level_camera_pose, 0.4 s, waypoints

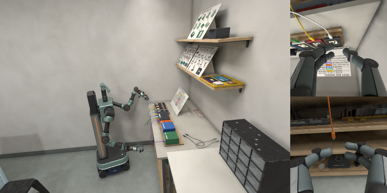R -124 1344 1627, 99 9 5, 5 0 -100, 24, tips 0 -21 129, 12 20 131, -12 20 131. L -22 847 2133, 72 69 -6, 15 -8 99, 18, tips 0 18 145, 12 -17 146, -12 -17 147. Base. Camera 1800, -3 35 93, 100 8 0
R469836657599509505505500400024t500500500i500500500m500500500 L495712783572569494515492599018t500500500i500500500m500500500 B500500500

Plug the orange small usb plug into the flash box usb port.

R490836664600499490490501400024m500499500 Li500499500
